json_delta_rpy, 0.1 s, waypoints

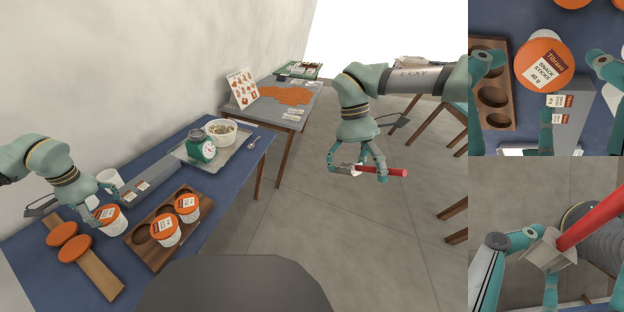R 445 -370 1048, -36 -31 -88, -55 83 -7, 89, tips 0 -11 147, 68 41 144, -54 42 145. L 387 443 907, 0 1 -100, -4 100 1, 97, tips 0 57 147, 49 -28 147, -49 -28 147. Base. Head 0 40. Camera 110 1 1369, 76 0 -65, 0 -100 0

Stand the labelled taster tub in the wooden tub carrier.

{"right": {"position": {"x": -0.2, "y": -0.3, "z": 0.1}, "rotation": {"roll": 0.0, "pitch": -0.1, "yaw": 0.0}, "grip": 0.53, "thumb": {"thumb_x": 0.0, "thumb_y": 22.4, "thumb_z": -13.7}, "index": {"index_x": -2.1, "index_y": -9.7, "index_z": 2.0}, "middle": {"middle_x": 5.2, "middle_y": -21.1, "middle_z": 1.6}}, "left": {"position": {"x": 1.1, "y": -3.3, "z": -27.8}, "rotation": {"roll": -0.3, "pitch": -0.2, "yaw": 0.2}, "thumb": {"thumb_x": 0.0, "thumb_y": 0.3, "thumb_z": 0.0}, "index": {"index_x": 0.5, "index_y": -0.1, "index_z": 0.0}, "middle": {"middle_x": -0.4, "middle_y": -0.3, "middle_z": 0.0}}, "base": {"forward": -0.2, "left": 0.5, "turn_left": 0.0}, "head": {"pan": 0.1, "tilt": 0.0}}
